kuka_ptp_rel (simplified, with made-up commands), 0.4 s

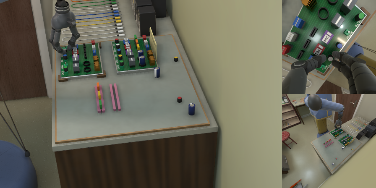R joints 108 10 -109 123 -68 10 -17, 522 82 60, -4 -3 -100, -78 -62 5, 16, tips 0 -20 177, 15 18 178, -15 19 178. Torso joints 608. Base. Camera 878 -1715 1112, -1 81 -59, 100 0 -3

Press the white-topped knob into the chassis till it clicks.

PTP_REL {A1 0.32, A2 0.11, A3 0.34, A4 0.11, A5 -0.18, A6 0.44, A7 0.08}
GRIP(20.8)
SET_index({index_x 0.0, index_y -1.2, index_z -0.3})
SET_middle({middle_x 0.0, middle_y -1.1, middle_z 0.0})
